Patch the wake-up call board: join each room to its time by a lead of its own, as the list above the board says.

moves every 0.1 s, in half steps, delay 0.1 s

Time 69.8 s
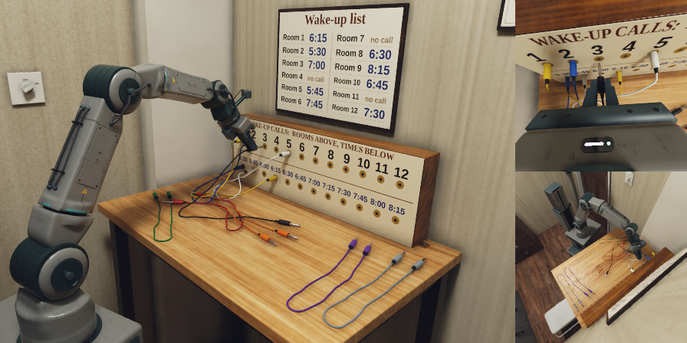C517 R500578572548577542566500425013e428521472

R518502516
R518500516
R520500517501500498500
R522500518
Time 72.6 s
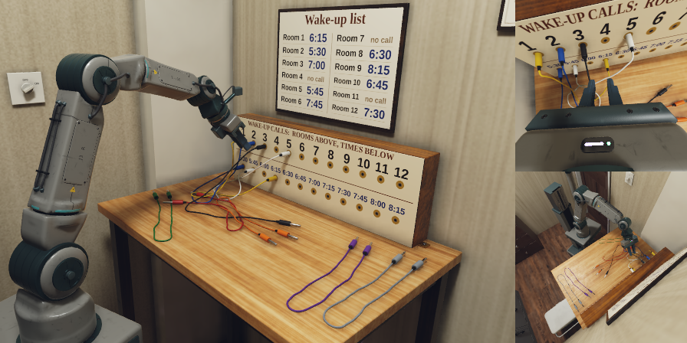C517 R495575556553577536556500417022e419514461

R551560393500550500500
R552560391500550500500
R550560390498550499500e512502500
R549558392498550499500
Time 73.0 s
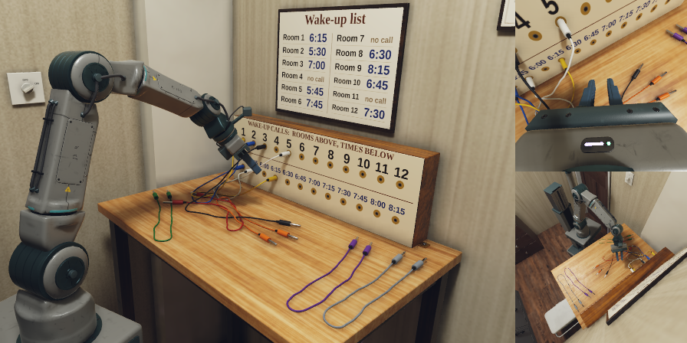C517 R505587533562577516524501403022e418513459

R551556400500548500500
R549554418500546500500
R549546448500542500500
R546536479500536500500
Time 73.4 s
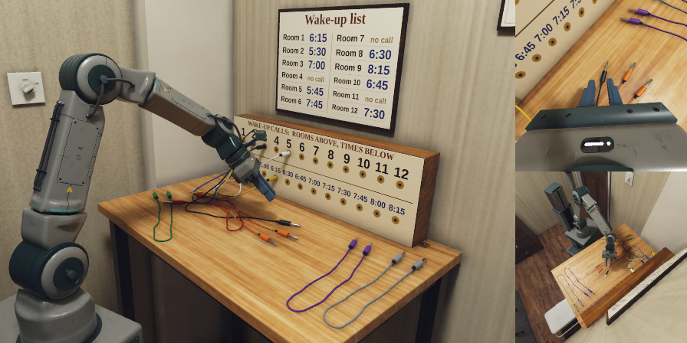C517 R516599513564577494489501401022e422515462

R537524505500526500500
R528516515500518500500
R516508515
R509504508500504500500
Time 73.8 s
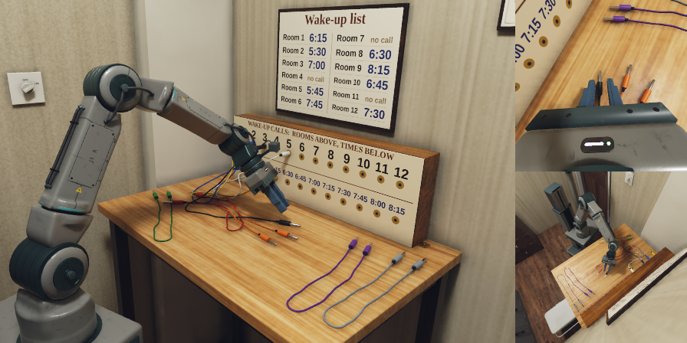C517 R524605512561577480469500405022e429520472

hold
hold
hold
hold
R497512501498504499507
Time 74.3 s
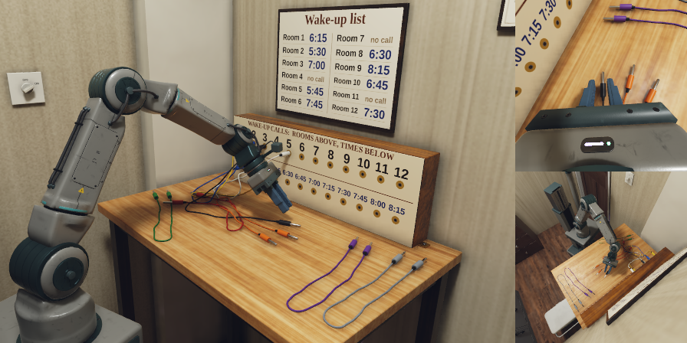C517 R525605513561577479467500406022e430522473

R496524500498506499500
R494540501500508500500
R494546498502508501500
R494540501500506500500
